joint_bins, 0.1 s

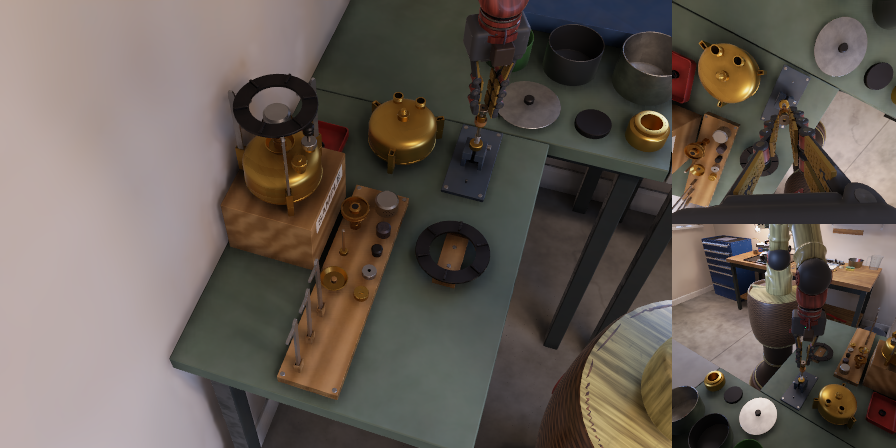R joints 22 17 29 86 0 49 -166, 578 -227 166, -1 0 -100, -60 -80 1, 16. Torso joints 266. Camera 83 616 1162, 41 -40 -82, -71 -70 -2

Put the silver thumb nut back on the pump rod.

128 128 128 128 128 127 128 22 128
